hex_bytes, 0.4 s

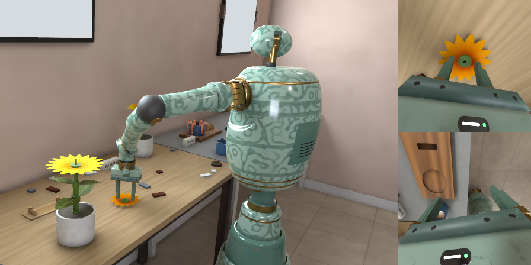R 421 522 2173, 0 100 0, 97 0 -26, 110. L -233 682 1381, 0 100 -1, -100 0 8, 48. Base. Camera 1508, 2 28 96, 100 -9 0

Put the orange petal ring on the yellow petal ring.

8008008008008008000008037F8844800800800906800800800
